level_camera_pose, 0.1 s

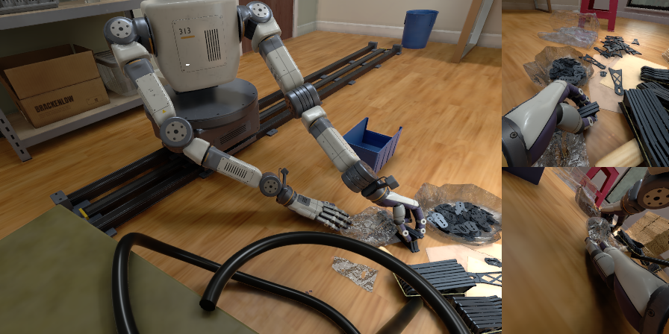R 181 719 639, 28 96 -9, 91 -29 -30, 31, tips 55 104 74, 27 146 93, 4 154 101, -18 145 98, -40 123 85. L 416 636 515, 21 77 -61, -95 1 -31, 16, tips 15 -30 125, 23 -61 125, 6 -60 126, -10 -40 64, -21 -39 57. Base. Camera 676, -3 59 81, 100 6 0
R545680410528596491591471470031t500500500i500500500m500500500r500500500l500500500 L604659379521577439405501469016t500500500i500500500m500500500r500500500l500500500 B500500500

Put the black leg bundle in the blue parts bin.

R544682410524597492592474469015i500498502m500488513r500496503 L604658378521574436405500469001t503468487i498515494m499516492r500500498l501500499
